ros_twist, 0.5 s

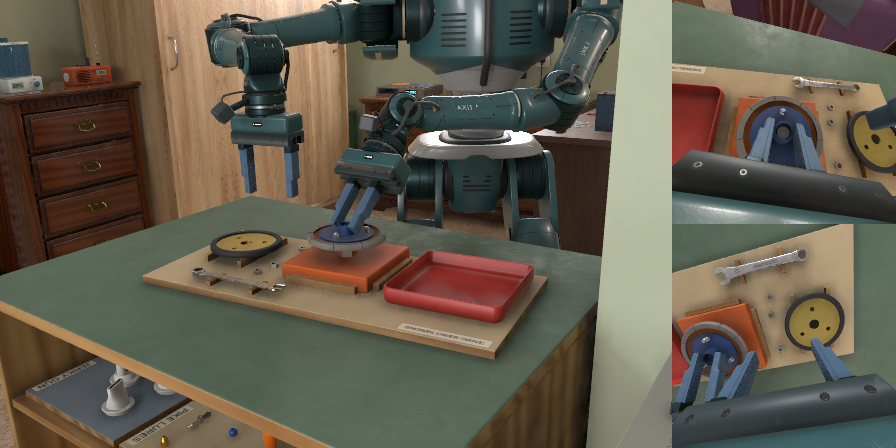R 476 -379 136, 0 1 -100, -41 -91 -1, 73. L 527 -252 91, 58 -40 -71, -57 -82 0, 27. Base. Camera 1516 -156 396, -95 -11 -30, -10 99 -4

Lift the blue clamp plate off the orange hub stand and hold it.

right_twist: {linear: {x: 0.000, y: 0.000, z: 0.000}, angular: {x: 0.00, y: 0.00, z: 0.00}}
right_gripper: {position: 0.073}
left_twist: {linear: {x: -0.001, y: 0.001, z: 0.035}, angular: {x: 0.00, y: 0.00, z: 0.00}}
left_gripper: {position: 0.000}
cmd_vel: {linear: {x: 0.000, y: 0.000}, angular: {z: 0.000}}
